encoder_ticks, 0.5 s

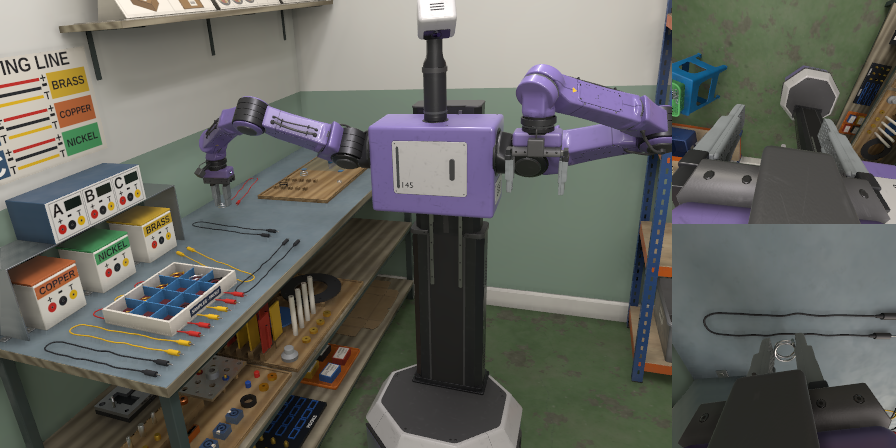R joints 133 48 -94 85 79 -77 69, 26 -747 95, -1 -1 -100, -10 100 -1, 28. L joints 152 77 66 130 -1 -141 111, 317 280 301, 0 0 -100, 0 -100 0, 94. Torso joints 712. Base. Camera 1537 366 714, -84 -39 -37, -39 92 -8
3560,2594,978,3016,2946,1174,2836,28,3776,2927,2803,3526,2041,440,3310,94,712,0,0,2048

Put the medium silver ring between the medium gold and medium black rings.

3480,2396,1127,3118,2939,1208,2970,0,3776,2928,2803,3526,2041,440,3310,94,713,0,0,2048
